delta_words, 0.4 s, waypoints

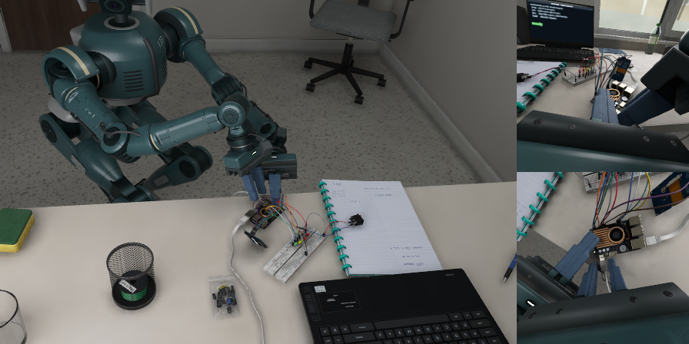R 63 754 835, 33 91 -24, -60 0 -80, 21. L 105 747 815, 3 12 -99, -99 14 -1, 0. Camera 775, 5 64 77, 100 -9 0

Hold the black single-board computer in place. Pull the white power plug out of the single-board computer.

R down 8 near 1 close 21 L left 2 down 14 near 3 tipaway 0
